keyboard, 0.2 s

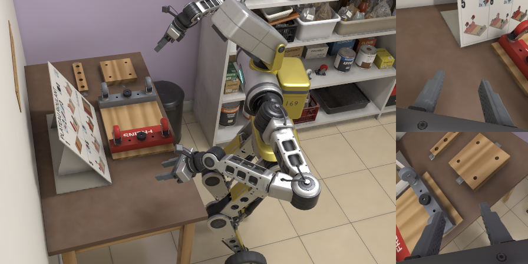R -70 1137 1669, -61 79 -4, 17 17 97, 50. L -21 1200 1038, -75 61 23, 29 0 96, 50. Base. Camera 2169, 6 70 72, 100 -8 0

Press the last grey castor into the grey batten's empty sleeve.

R> d1 r3 w3 q2 j1
